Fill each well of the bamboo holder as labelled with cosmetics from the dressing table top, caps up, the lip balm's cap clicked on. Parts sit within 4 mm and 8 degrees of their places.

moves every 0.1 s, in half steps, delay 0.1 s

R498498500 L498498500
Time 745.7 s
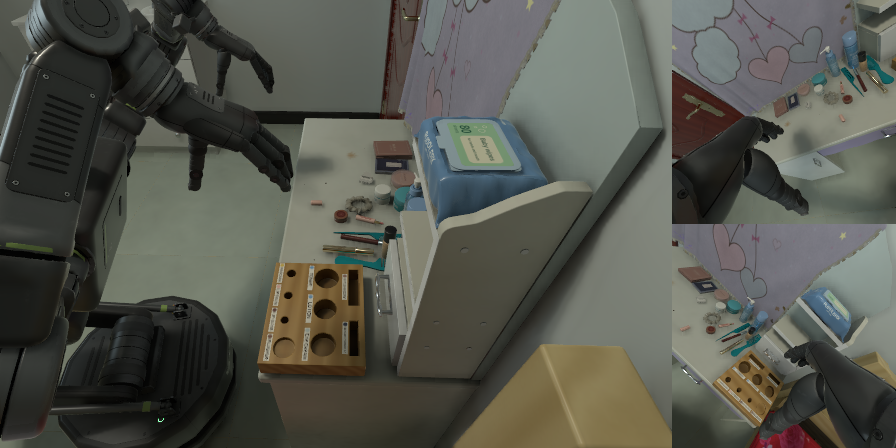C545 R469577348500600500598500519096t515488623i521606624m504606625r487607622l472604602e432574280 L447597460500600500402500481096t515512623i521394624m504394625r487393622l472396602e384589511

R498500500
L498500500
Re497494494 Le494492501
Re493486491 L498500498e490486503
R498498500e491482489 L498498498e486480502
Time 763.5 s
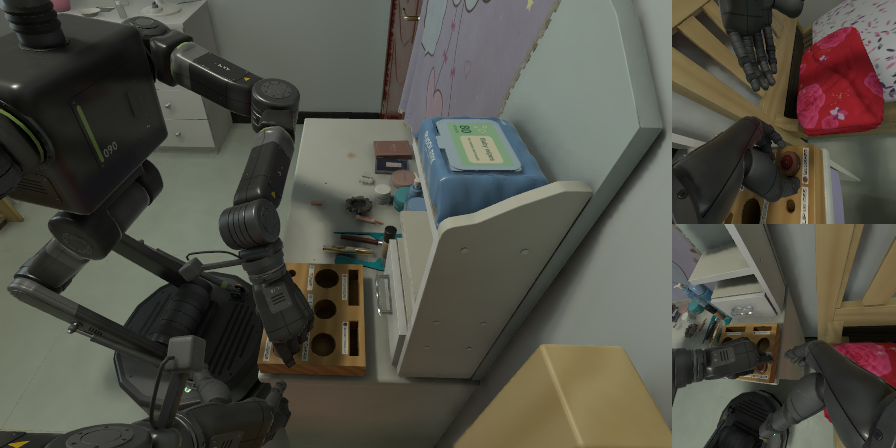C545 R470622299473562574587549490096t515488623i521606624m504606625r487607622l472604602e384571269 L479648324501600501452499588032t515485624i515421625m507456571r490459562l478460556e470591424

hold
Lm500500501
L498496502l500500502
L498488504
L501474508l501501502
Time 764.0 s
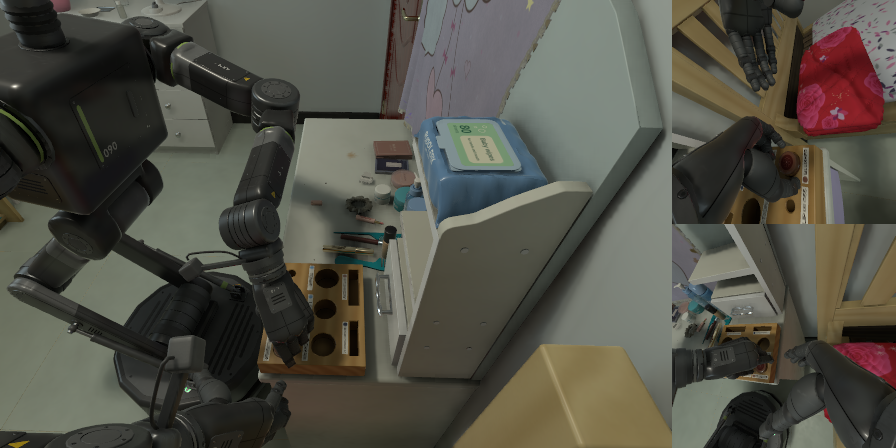C545 R470622299473562574587549490096t515488623i521606624m504606625r487607622l472604602e384571269 L479648324501600502452499588032t515486624i515421625m507456574r490460566l478460558e470591424

L512464523
L527460546500502500500m500500501
L541460569500504500500
L548462587500506502500e532478582
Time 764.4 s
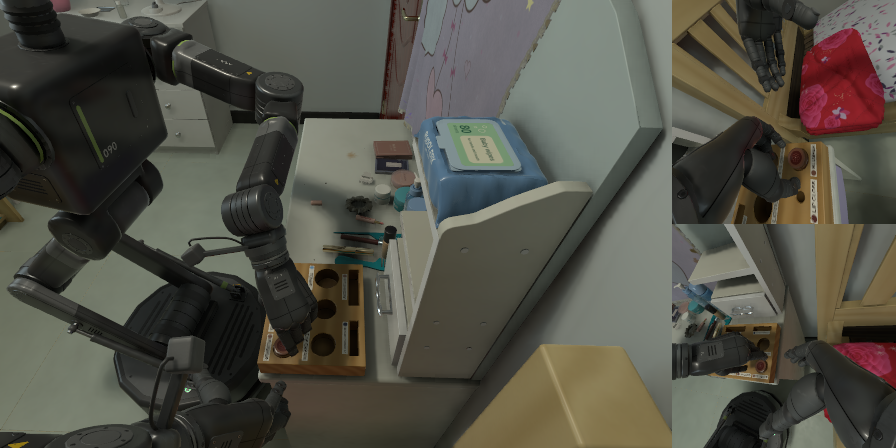C545 R470622299473562574587549490096t515488623i521606624m504606625r487607622l472604602e384571269 L482643328501600501453499588032t515486624i515421625m507456574r490460566l479461560e473588429

L551466597500506502500e528478592
L549472601500506500500e522482595
L547480603500506500500t500504500i500495500e516488595
L547484605500508502500
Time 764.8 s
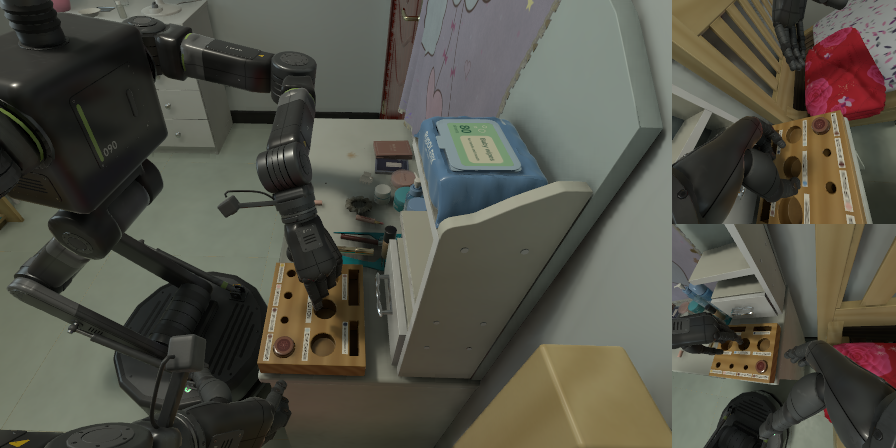C545 R470621299473562574587549490096t515488623i521606624m504606625r487607622l472604602e384571269 L491636346501600501456499590032t515486624i515421625m507456575r490460566l479461560e479584447

L547488605500508502500
L545492605500508500500
L545498607500508500500
L545502607500508502500e486498587
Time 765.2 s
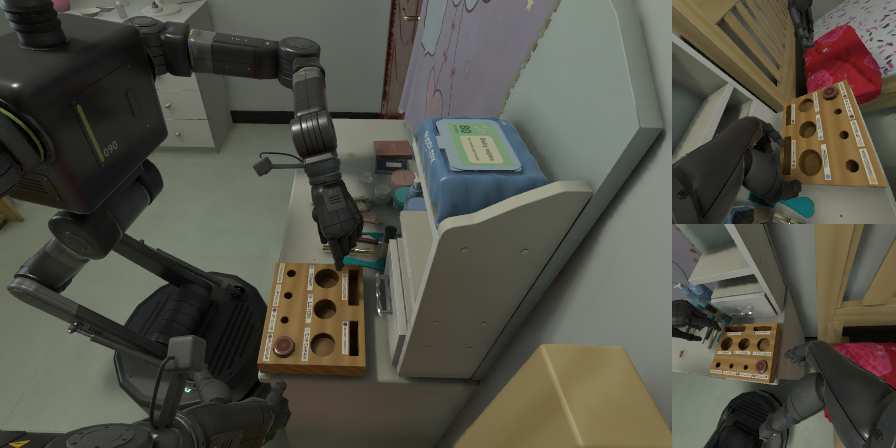C545 R470622299473562574587549490096t515488623i521606624m504606625r487607622l472604602e384571269 L501634367501600501461500592038t515489624i515417625m507456575r490460566l479461560e480584467

L543506605500508502500e483500581
L543510605500508500500e479502578
L543512605500508500500
L545512605500508500500
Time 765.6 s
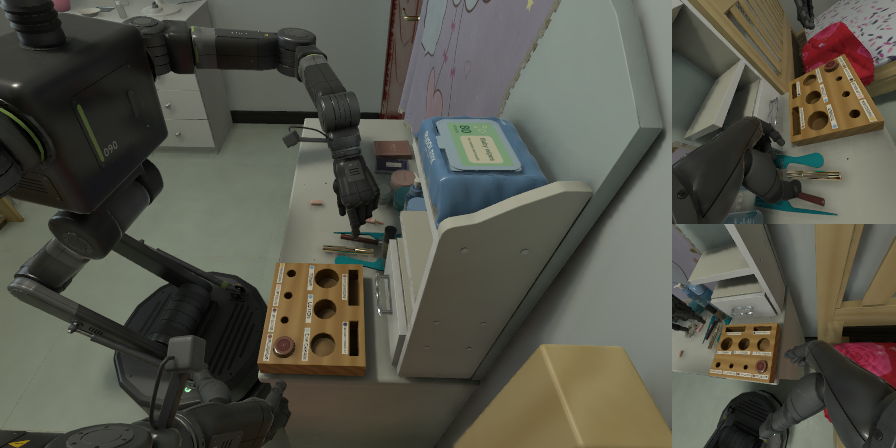C545 R470622299473562574587549490096t515488623i521606624m504606625r487607622l472604602e384571269 L510636388500600501466500594038t515490624i515416625m507456575r490460566l479461560e476584485

L545516605500506502500
L547518603500506502500
L549518605500506500500
L549518603500508500500e478506536
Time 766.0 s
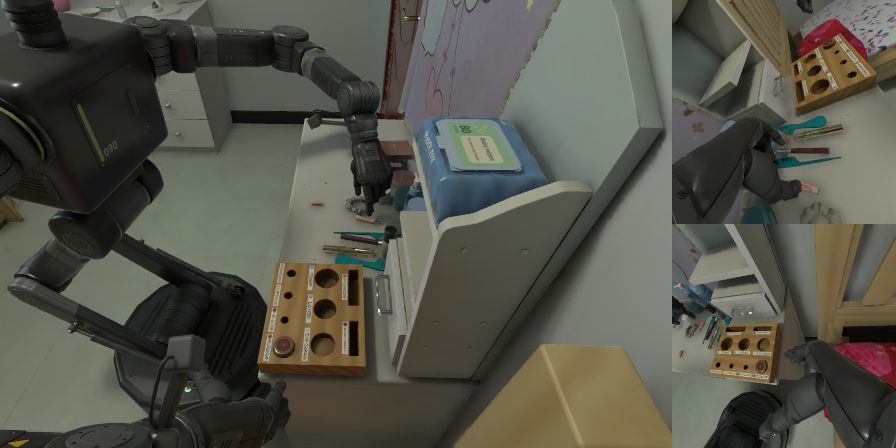C545 R470622299473562574587549490096t515488623i521606624m504606625r487607622l472604602e384571269 L519639409500600500471500596038t515490624i515416625m507456575r490460566l479461560e471586497

L547518599500506500500e484504527
L544518593500506500500
L535520576
L525518548
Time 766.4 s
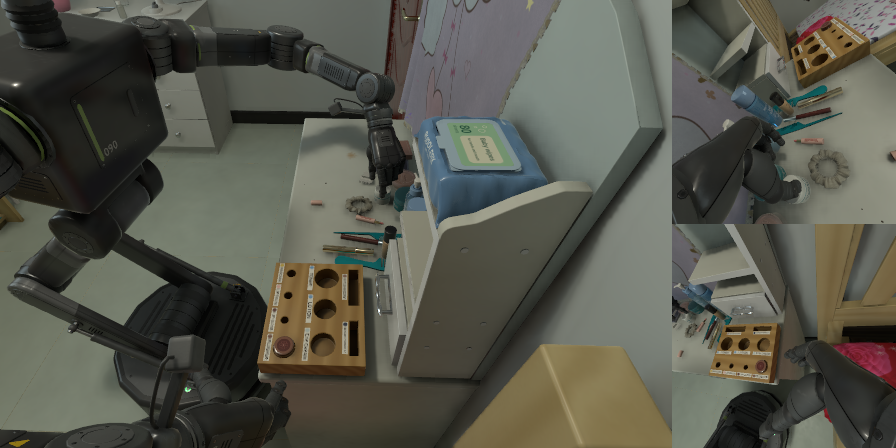C545 R470622299473562574587549490096t515488623i521606624m504606625r487607622l472604602e384571269 L529643429500600500475500597038t515490624i515416625m507456575r490460566l479461560e467588503

L512514525500502500500
L505506510
hold
hold
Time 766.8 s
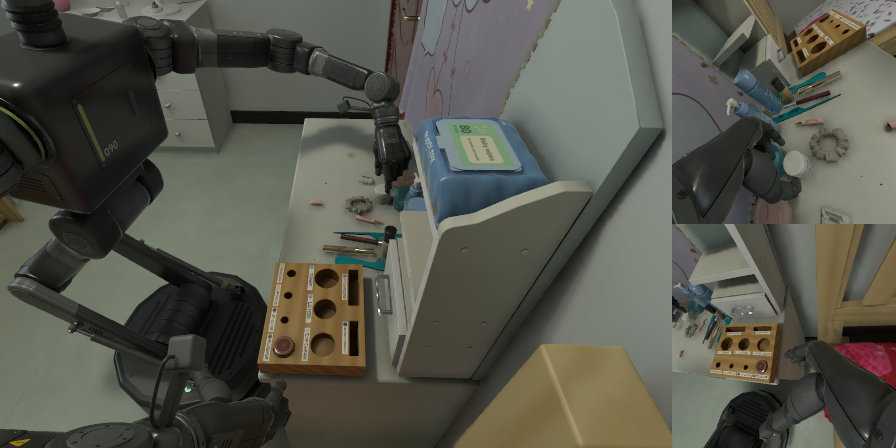C545 R470622299473562574587549490096t515488623i521606624m504606625r487607622l472604602e384571269 L532646435500600500477500597038t515490624i515416625m507456575r490460566l479461560e466590503

hold
hold
L498508500
L498520498
L498528498
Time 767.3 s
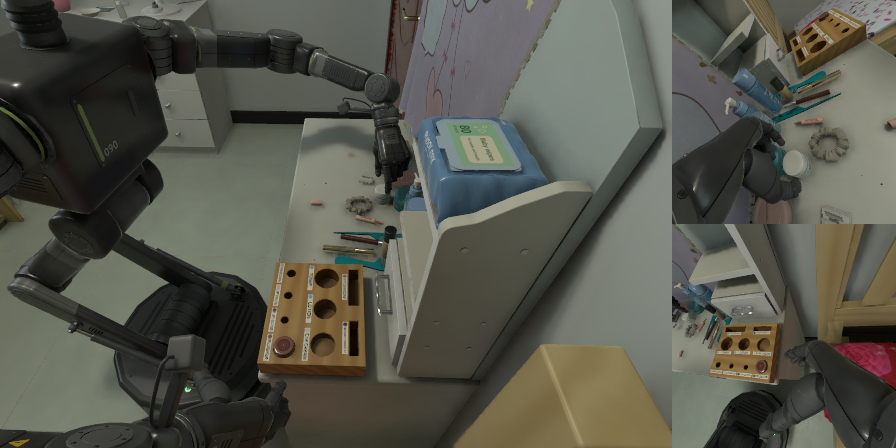C545 R470622299473562574587549490096t515488623i521606624m504606625r487607622l472604602e384571269 L532647435500600500477500597038t515490624i515416625m507456575r490460566l479461560e466590503

L500524500t500496500i500503500
L500518502t500494500i500505500
L498516500i500505500
L498510500t500496500i500505500
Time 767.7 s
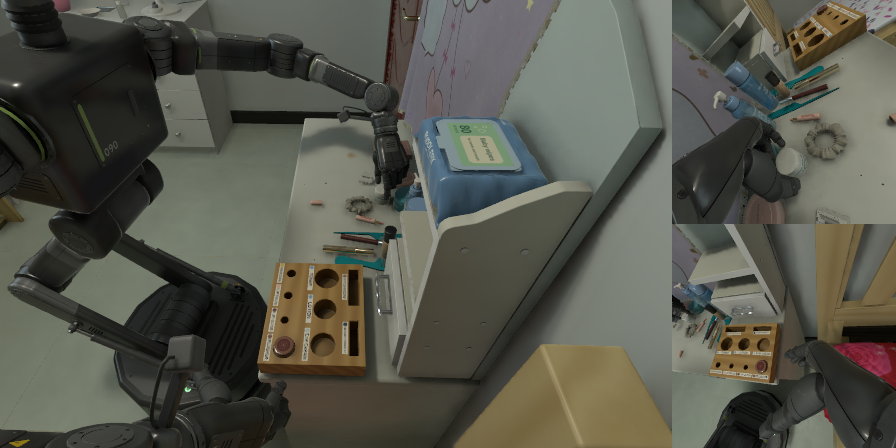C545 R470622299473562574587549490096t515488623i521606624m504606625r487607622l472604602e384571269 L532652435500600500476500597032t515485624i515420625m507456575r490460566l479461560e466593502

Lt500497500i500505500
Lt500497500i500505500
Lt500497500i500505500
Lt500496500i500505500
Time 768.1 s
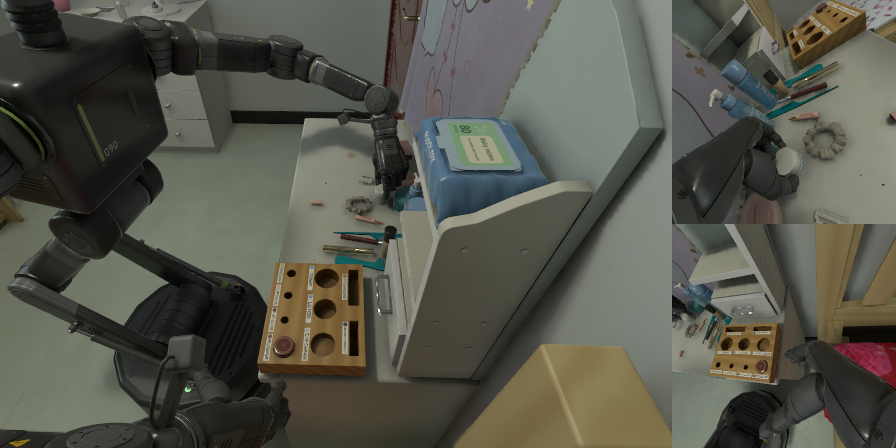C545 R470622299473562574587549490096t515488623i521606624m504606625r487607622l472604602e384571269 L532653435500600500477500597026t515482624i515426625m507456575r490460566l479461560e466594501

Lt500496500i500505500
Lt500499500i500502500
Lt501495499i501506499m500500499r500500499l500499499
Lt501490498i502510498m500500497r500500497l500500497
L498490500t501489498i502511498l501500497
L496474496t501488498i501512498m500500497r500500497l501500497
L489458481m500500497r500500497l501499497
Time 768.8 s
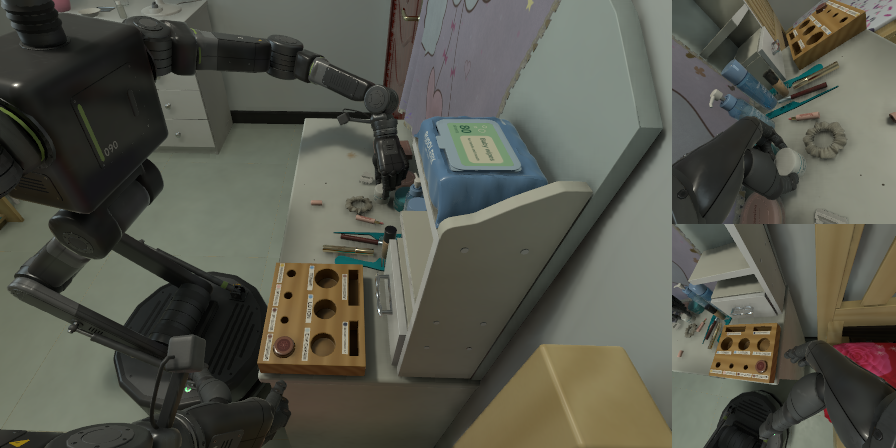C545 R470622299473562574587549490096t515488623i521606624m504606625r487607622l472604602e384571269 L532653435500600500477500597022t515479624i516428625m507456572r491460563l479461557e466593502

L479450457m500500497e508472497
L470450436m500500497r500500497l500500498
L465452424m500500497r499500497l500500498
L462456418
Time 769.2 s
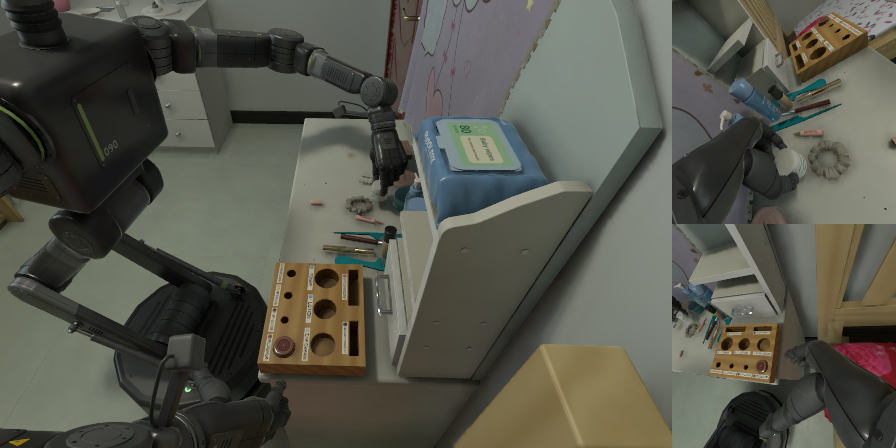C545 R470621299473562574587549490096t515488623i521606624m504606625r487607622l472604602e384571269 L529644427500600500476500597022t515480624i515429626m507456568r491460560l479460554e467589501

L462460416m500500497r500499498l500499498
L462464414
L462470414m500500497l500499499e523482458
L464472412m500499498r499499499l500499499
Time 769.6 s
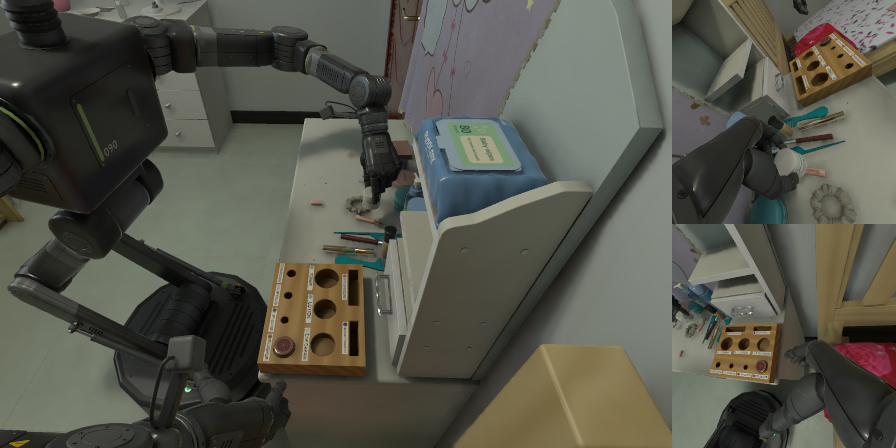C545 R470622299473562574587549490096t515488623i521606624m504606625r487607622l472604602e384571269 L522637410500600500477500597022t515480624i515429626m507456565r490459557l479459552e471586495

L464476412
L464480412
L464482410r500498499
L464484408e520486433
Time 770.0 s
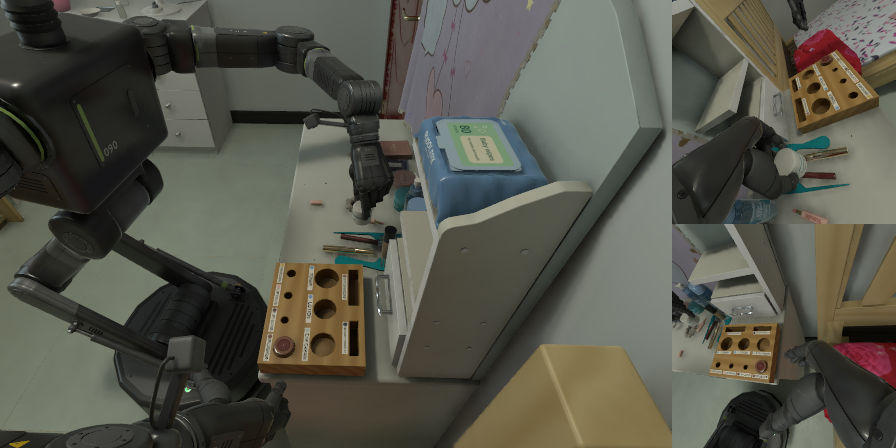C545 R470622299473562574587549490096t515488623i521606624m504606625r487607622l472604602e384571269 L515632392500600500476500597022t515480624i515429626m507455563r490459557l478459551e476583485

L466488410
L468490410
L468492410
L468494408
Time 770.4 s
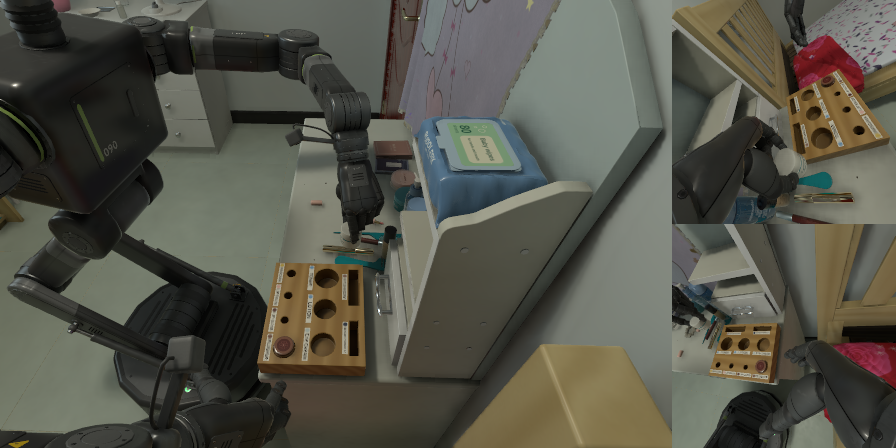C545 R470622299473562574587549490096t515488623i521606624m504606625r487607622l472604602e384571269 L508630373500600500477500597022t515480624i515429626m507455563r490457556l478458551e479581471

L470498408e502492414
L470502408
L472504408
L474508410
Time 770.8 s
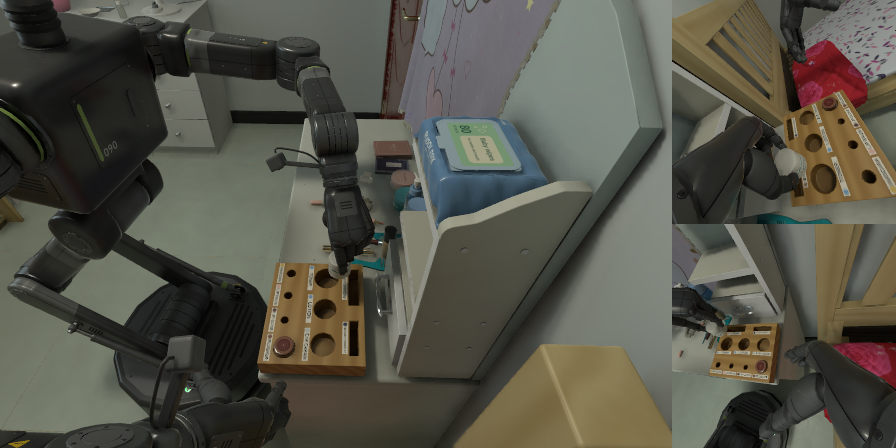C545 R470622299473562574587549490096t515488623i521606624m504606625r487607622l472604602e384571269 L503630354499600500477500597022t515480624i515429626m507455563r490457556l478458551e480580454

L474512408
L476518411
L478526417
L486532437e471514426
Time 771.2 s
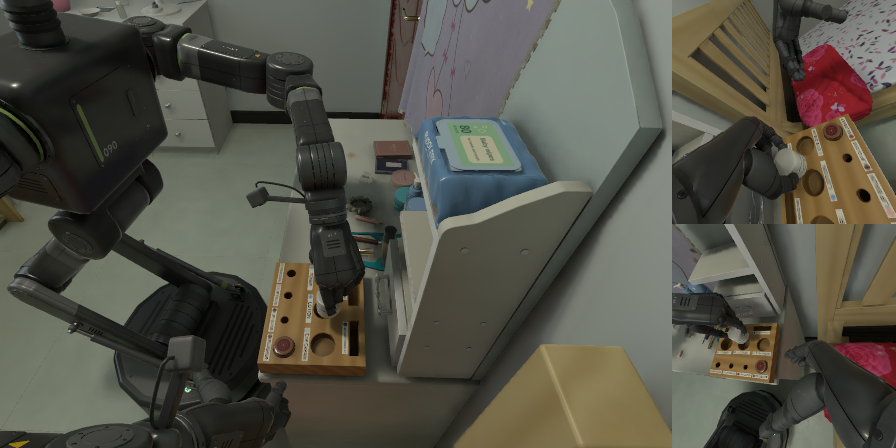C545 R470622299473562574587549490096t515488623i521606624m504606625r487607622l472604602e384571269 L498633335499600500477499597022t515480624i515429626m507455563r490457556l478458551e476583436

L491534462
L497526488
L498514498
hold
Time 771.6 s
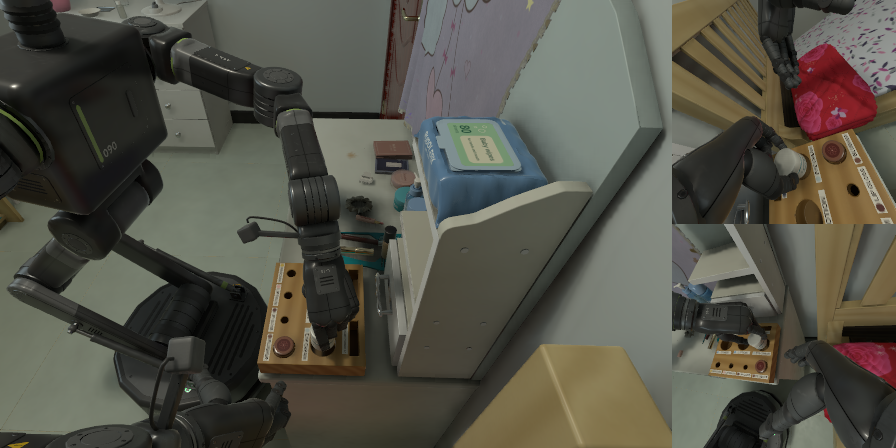C545 R470622299473562574587549490096t515488623i521606624m504606625r487607622l472604602e384571269 L496640326499600500477500597022t515480624i515429626m507455563r490457556l478458551e472586425

hold
hold
hold
hold
hold
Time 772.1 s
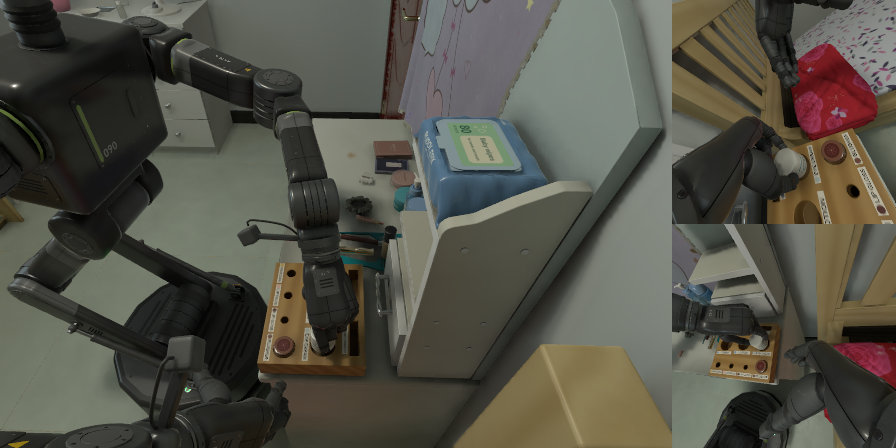C545 R470622299473562574587549490096t515488623i521606624m504606625r487607622l472604602e384571269 L496641326500600500477500597022t515480624i515429626m507455563r490457556l478458551e472586425

L498500504
L498504502500500498500
L498508502
L498508502498500498500
L498508502
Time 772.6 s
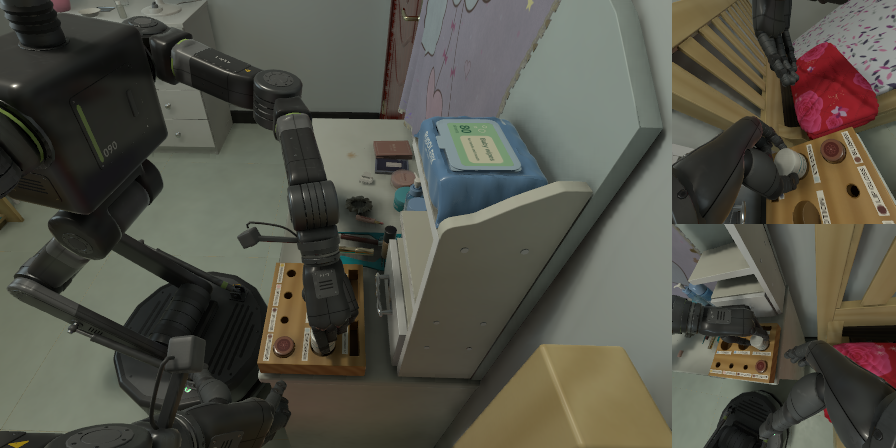C545 R470622299473562574587549490096t515488623i521606624m504606625r487607622l472604602e384571269 L496642326501600500477500597022t515480624i515429626m507455563r490457556l478458551e472587425

L498508502
L498508502
L498508504
L498508504
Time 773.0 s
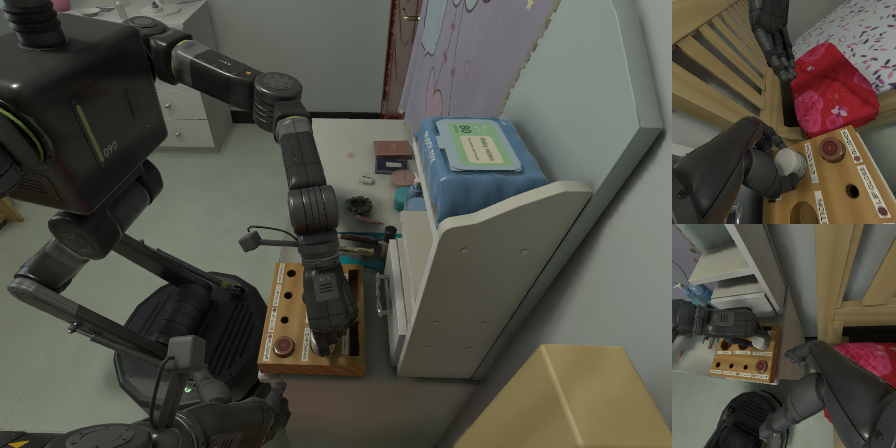C545 R470622299473562574587549490096t515488623i521606624m504606625r487607622l472604602e384571269 L496644326501600499477501597022t515480624i515429626m507455563r490457556l478458551e472588426

L498508502
L498508502
L498506502
hold
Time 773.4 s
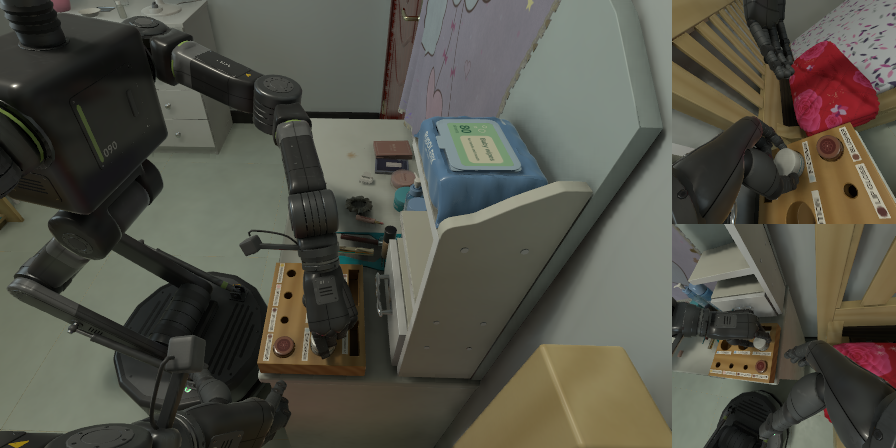C545 R470622299473562574587549490096t515488623i521606624m504606625r487607622l472604602e384571269 L496646326501600499477501597022t515480624i515429626m507455563r490457556l478458551e471589425

L498500502
L498498502
hold
hold
Lt500490498
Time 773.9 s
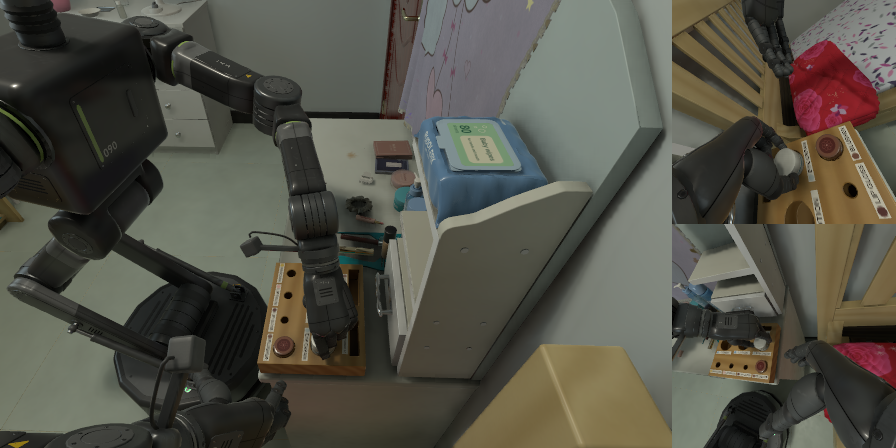C545 R470622299473562574587549490096t515488623i521606624m504606625r487607622l472604602e384571269 L496647326501600499477501597022t515480624i515429626m507455563r490457556l478458551e471590425

Lt500495499i501505499
Lt500501500i500499500
hold
Lt500502500i500498500
Lt500502500i500498500
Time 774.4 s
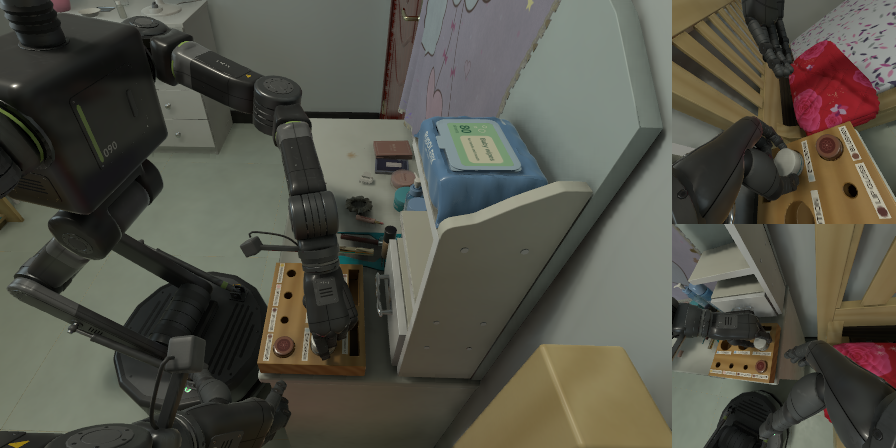C545 R470622299473562574587549490096t515488623i521606624m504606625r487607622l472604602e384571269 L496647326501600499477501597025t515481624i515427626m507455563r490457556l478458551e471590425

Lt500504500i500496500
Lt500508500i500491500m500501505r500502504l500500503
Lt500506500m500502507r500501503l500501503
Lm500502507r500502507l501502506
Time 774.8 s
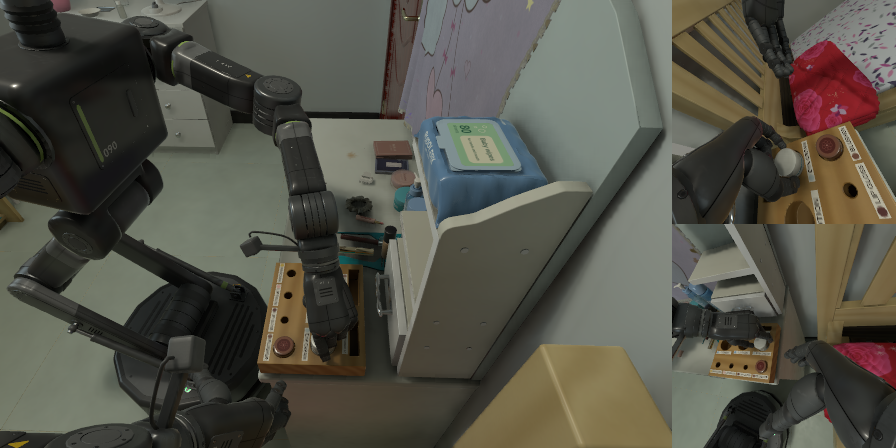C545 R470622299473562574587549490096t515488623i521606624m504606625r487607622l472604602e384571269 L496647326501600499477501597031t515485624i515423626m507456564r490457557l478459551e471590425

Lm500500506r500500504l500501503
Lr500500504l500500503
Lm499499503r500500502l500500502
Lr500500502
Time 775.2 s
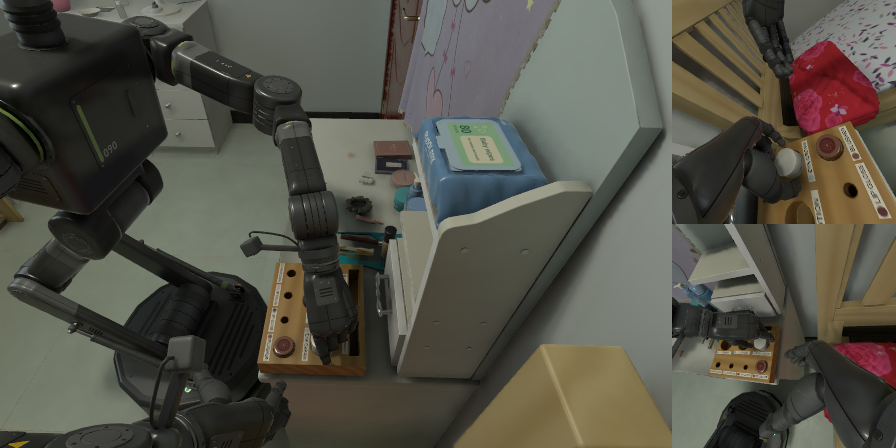C545 R470622299473562574587549490096t515488623i521606624m504606625r487607622l472604602e384571269 L496647326501600499477501597037t515489624i515418626m507457573r490459563l478460557e471590425

L498494502m500500501
L498484504r500501501l500500501
L498470506500500498500r500501501
L504456526502500496500
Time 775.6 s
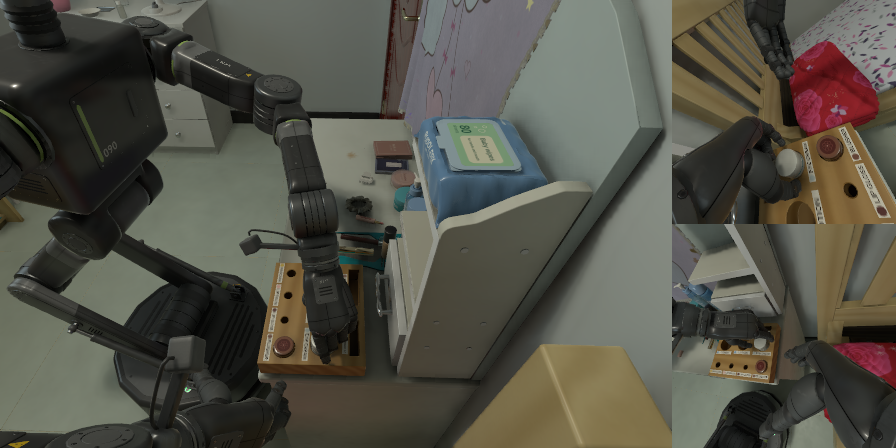C545 R470622299473562574587549490096t515488623i521606624m504606625r487607622l472604602e384571269 L496645326501600499477501597037t515489624i515418626m506457574r490459565l478460559e471589426

L507448550502502494500r500500501l501501501e527464548
L515448579501502492500e535462574
L520454595501504490500e532466592
L527460604501504490500e525474599
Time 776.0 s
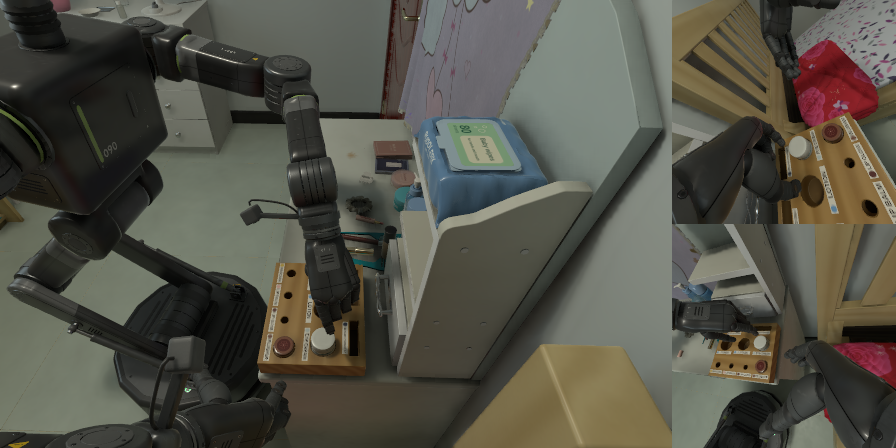C545 R470622299473562574587549490096t515488623i521606624m504606625r487607622l472604602e384571269 L498636337506600500477501597037t515489624i515418626m506457574r490460566l479461560e476583435

L529468608501504490500e519480599
L531474610503504488500e511482602
L531480608503504488500e504486596
L535482610503504490500e498488594
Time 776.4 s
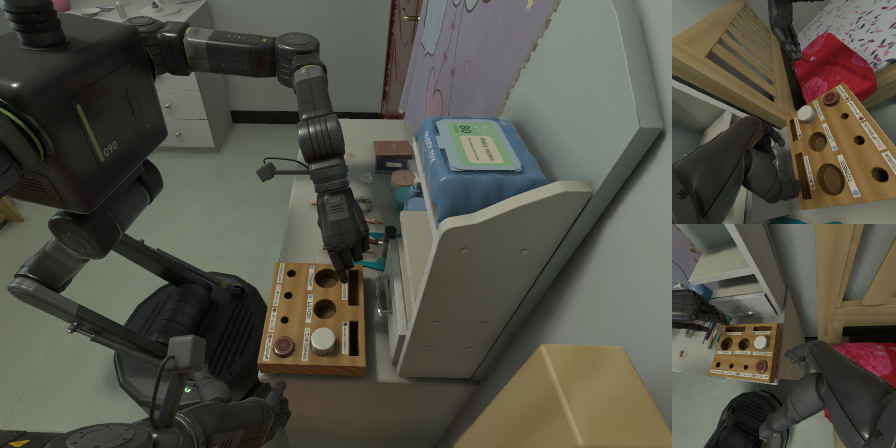C545 R470622299473562574587549490096t515488623i521606624m504606625r487607622l472604602e384571269 L506630361516599501481502598037t515489624i515418626m506457574r490460566l479461560e480578461

L535488610501504490500t500501500i500499500e494492591
L537492610501504490500t500507500i500493500
L537494608503504488500t500512500i500488500
L537496608503504488500t500516500i500484500
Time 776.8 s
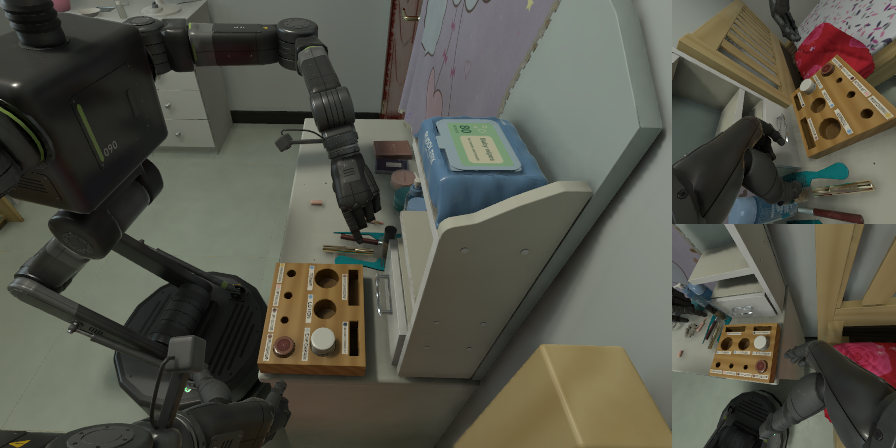C545 R470622299473562574587549490096t515488623i521606624m504606625r487607622l472604602e384571269 L512628380522598501483502599043t515493624i515413626m506457574r490460566l479461560e479577476

L539500610503504488500t500515499i500486498
L539504608501504490500e471500576
L539506608501504490500
L539506608501502488500
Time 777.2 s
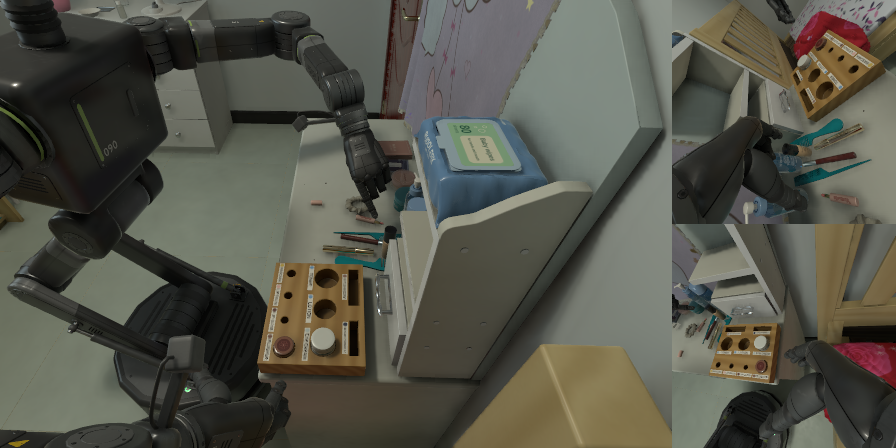C545 R470622299473562574587549490096t515488623i521606624m504606625r487607622l472604602e384571269 L521629401530595502486502599066t515510624i515401626m506457574r490460566l479461560e473577493

L539508610503502488500
L539510608503504488500
L539514606501504490500
L541516607501504490500e463506549
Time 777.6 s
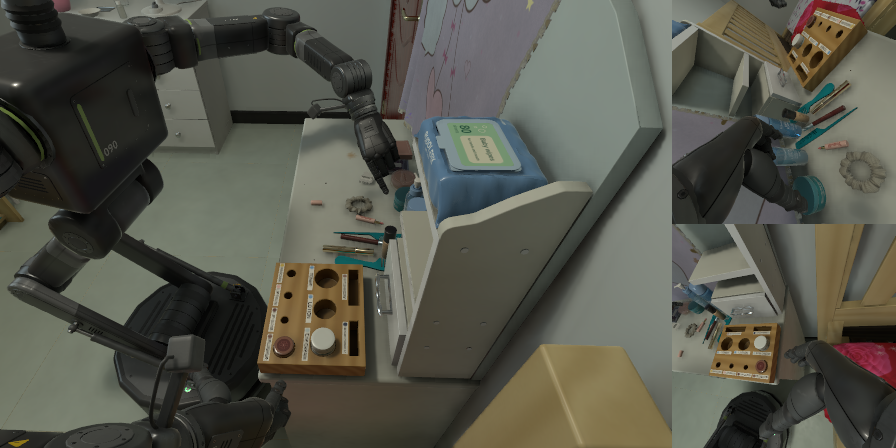C545 R470622299473562574587549490096t515488623i521606624m504606625r487607622l472604602e384571269 L529631422538592503489501599066t515510623i515401626m506457574r490460566l479461560e466579506

L539518606501504490500e465506542
L539518606501504488500e464508538
L539520606501502488500
L539522608503502490500
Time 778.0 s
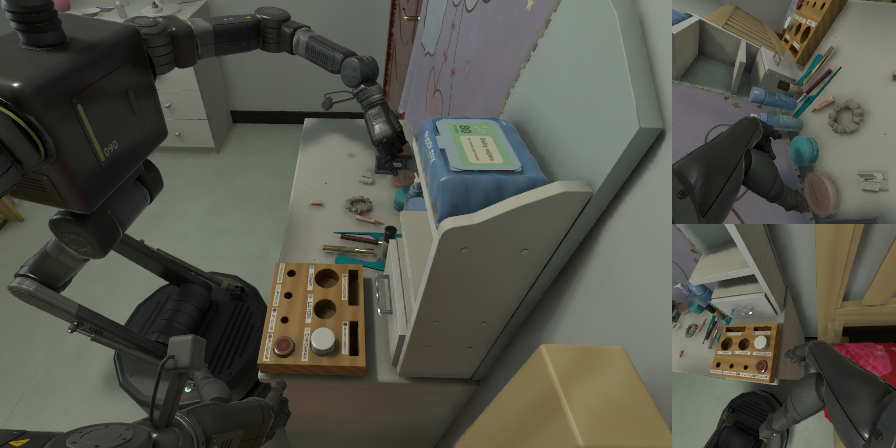C545 R470621299473562574587549490096t515488623i521606624m504606625r487607622l472604602e384571269 L538635446546589502491502600066t515510623i515401626m506457574r490460566l479461560e457581517

L537524608503504490500
L537526606501504490500
L535528606501502490500
L535530602501502488500
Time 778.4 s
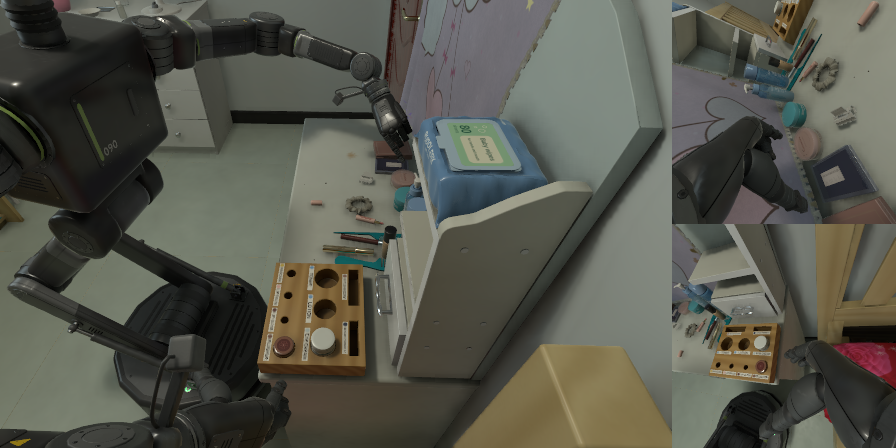C545 R470622299473562574587549490096t515488623i521606624m504606625r487607622l472604602e384571269 L545640465551586502493501600066t515510623i515401626m506457574r490460566l479461560e453585520

L535532602503504488500e498518498
L533534598503504490500
L530532592501502492500
L521530569502502494500
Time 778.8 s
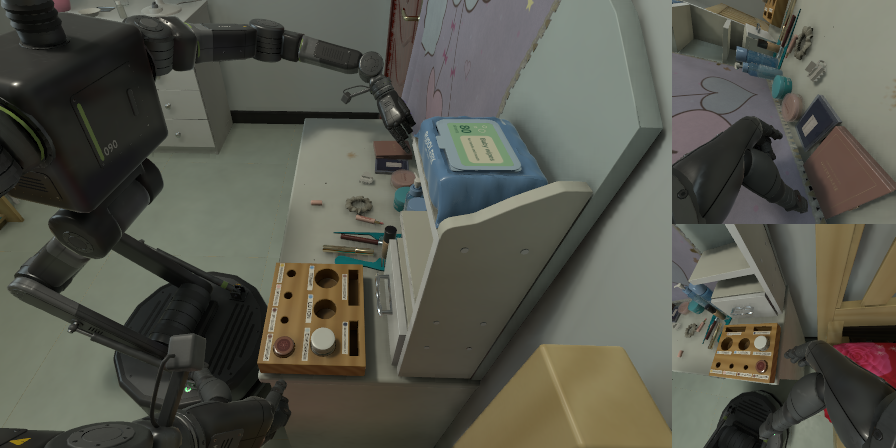C545 R470622299473562574587549490096t515488623i521606624m504606625r487607622l472604602e384571269 L552646485557582502496500600066t515510623i515401626m506457574r490460566l479461560e452589519

L513526545
L505516520
L501508508
L498500500500500498500
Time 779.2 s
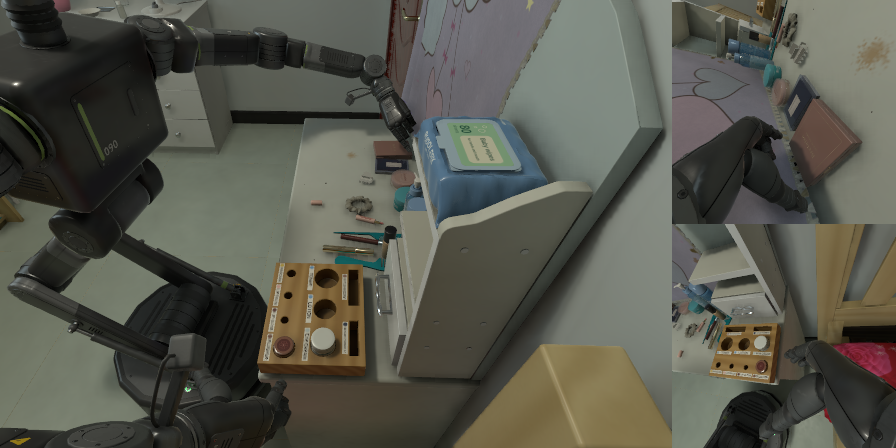C545 R470621299473562574587549490096t515488623i521606624m504606625r487607622l472604602e384571269 L555651493558581502496500600066t515510623i515401626m506457574r490460566l479461560e454593516

L498498500
hold
hold
hold
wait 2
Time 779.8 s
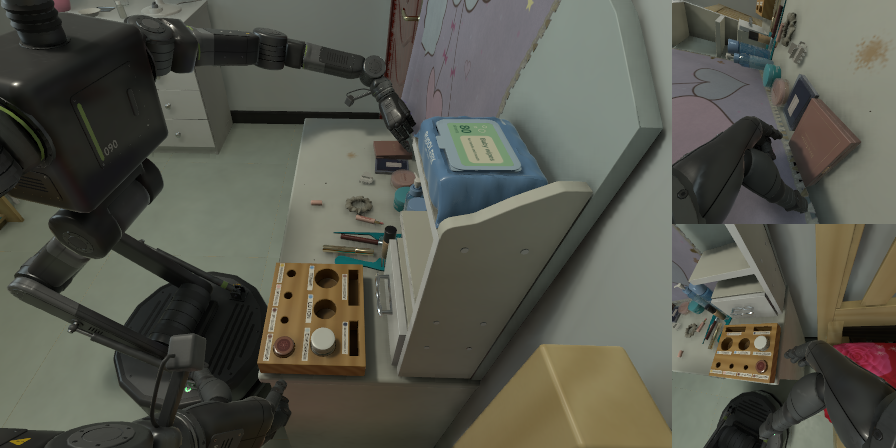C545 R470622299473562574587549490096t515488623i521606624m504606625r487607622l472604602e384571269 L555651493559581502496500600066t515510623i515401626m506457574r490460566l479461560e454593516

L498496500
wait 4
L500504500
L500508500
L500512500
L498510502
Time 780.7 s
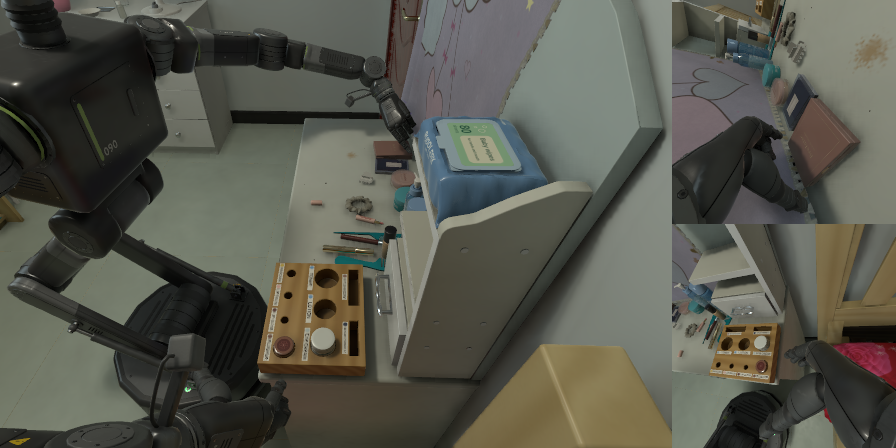C545 R470621299473562574587549490096t515488623i521606624m504606625r487607622l472604602e384571269 L555652493559581502497500600066t515510623i515401626m506457574r490460566l479461560e455594516

L498510502
L498508502
L498510500
L498510500
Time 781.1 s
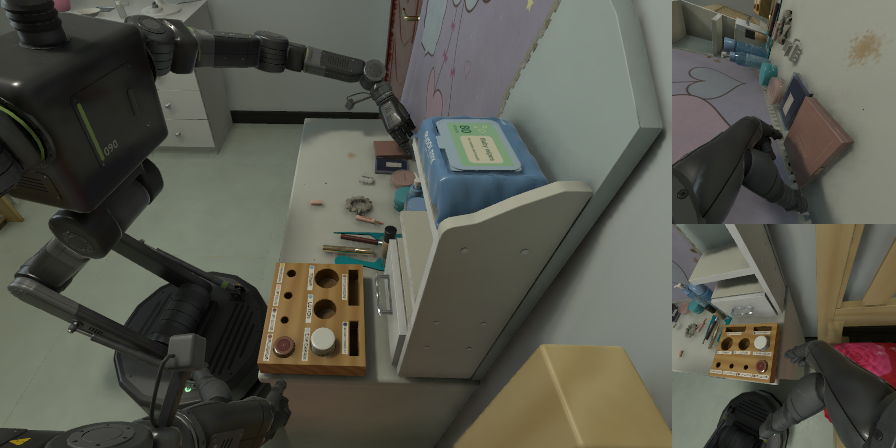C545 R470621299473562574587549490096t515488623i521606624m504606625r487607622l472604602e384571269 L555655493559581502496500600066t515510623i515401626m506457574r490460566l479461560e455595515

L500510500
L500510500
L498510500t500496501i500499500
L498506500t500492501i500502500
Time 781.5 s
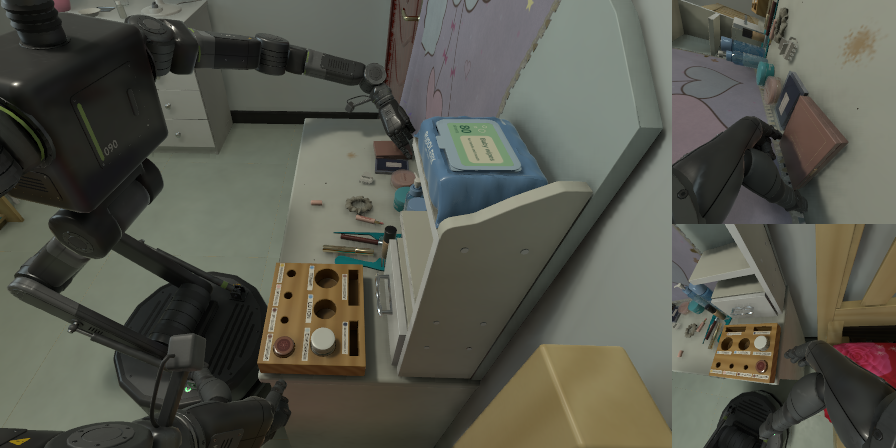C545 R470621299473562574587549490096t515488623i521606624m504606625r487607622l472604602e384571269 L555657493559581502497500600066t515510623i515401626m506457574r490460566l479461560e455596514

L498502498i500498500
L500500496t500495500i500497499
L498498494t500496500
L498498494t500496500
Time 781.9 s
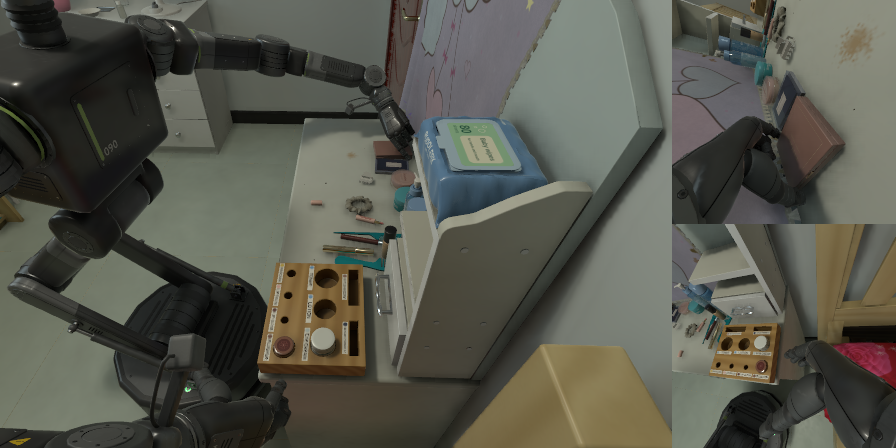C545 R470621299473562574587549490096t515488623i521606624m504606625r487607622l472604602e384571269 L555658493559581502496500600059t515502624i515400625m506457574r490460566l479461560e455597514

L498498496t500495500
Lt500495500
Lt500495500
Lt500495500
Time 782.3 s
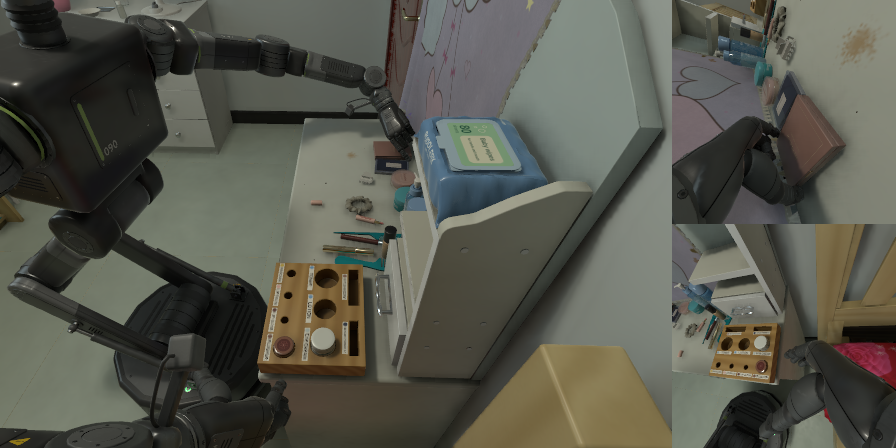C545 R470621299473562574587549490096t515488623i521606624m504606625r487607622l472604602e384571269 L555658492559581502496500600055t515497624i515398625m506457574r490460566l479461560e455597514

Lt500499500
Lt500497500i500507502m500500499r500500499l500500499
L498492500t500496500i500509502m500500497r500500497l500500498
L496482500t500495500l500500497
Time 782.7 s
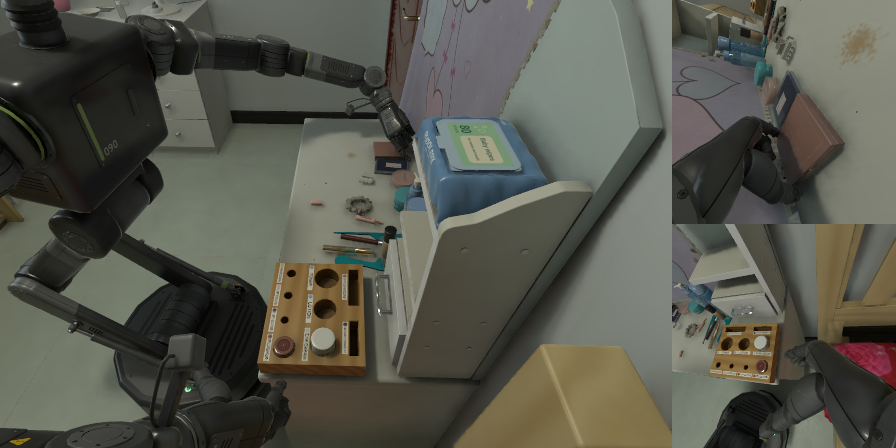C545 R470621299473562574587549490096t515488623i521606624m504606625r487607622l472604602e384571269 L555658492559581502496500600052t515495624i515399625m506457574r490460566l479461559e455597514

L494472500500500502500i500505501m500500497r500500497
L490464501m500500497r500500497l501499498e493474518
L488460501500500504500m500500497l501499498
L484458501500500504500r500499498l500499498
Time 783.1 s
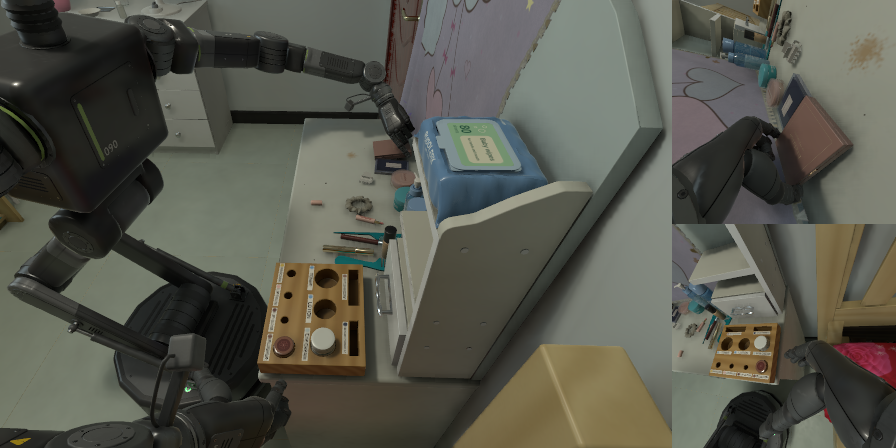C545 R470622299473562574587549490096t515488623i521606624m504606625r487607622l472604602e384571269 L555654492558581502497500600052t515496624i515401626m506457570r490460562l479461557e454594516

L480458499498500506500
L476456500499500508500
L472456498499500512500
L466454498499500514500
